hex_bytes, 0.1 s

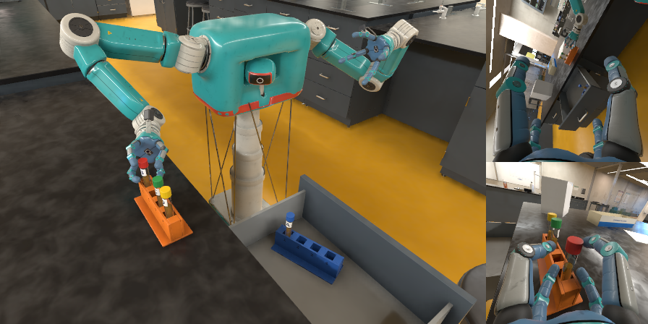R -218 435 581, 21 9 -97, -82 57 -12, 47, tips 0 -31 124, 39 0 125, 0 30 122, -26 0 127. L 357 290 959, -78 21 -59, -51 32 80, 126, tips 0 73 123, 73 0 123, 0 -73 123, -73 0 123. Camera 1440, 0 57 82, 100 0 0

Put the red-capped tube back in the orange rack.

8008008008008008009F08008008008008008008008008008148007F4800800800800800800000800800800800800800800800800800800800
